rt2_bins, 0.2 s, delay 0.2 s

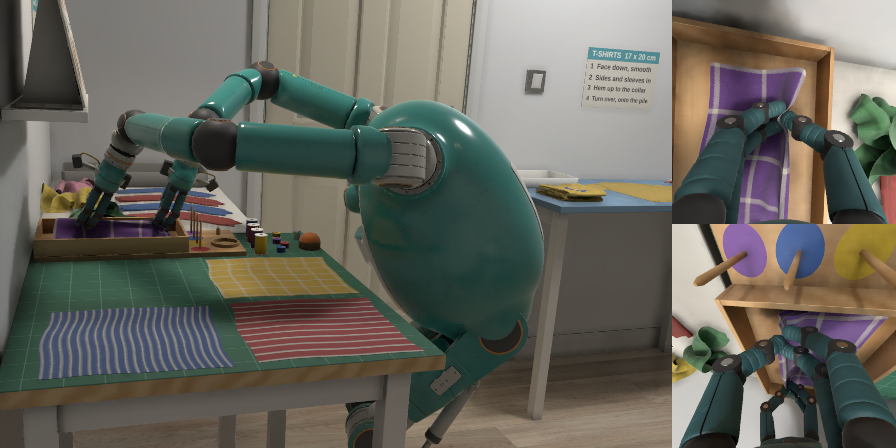R 584 5 53, 40 -5 -92, -33 92 -20, 0, tips 0 -7 143, 12 6 144, -12 1 147. L 735 58 55, 48 -3 -88, 32 -93 21, 0, tips 0 5 143, 12 -6 146, -12 -8 145. Base. Camera 205 1540 412, 0 -98 -22, -100 -1 6

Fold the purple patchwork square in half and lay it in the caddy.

0 131 122 124 128 128 128 255 128 128 128 128 128 128 128 128 128 131 122 124 126 127 128 255 128 128 128 128 128 128 128 128 128 128 128 128
